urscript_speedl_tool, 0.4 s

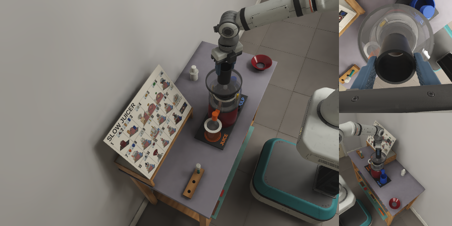R 136 799 704, 0 100 0, 91 0 43, 55. Camera 1177, -10 84 53, 99 12 0

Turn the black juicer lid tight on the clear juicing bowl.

speedl(in_tool([-0.021, 0.007, 0.008, 0.00, 0.00, -0.12]), a=5)
rq_move(147)
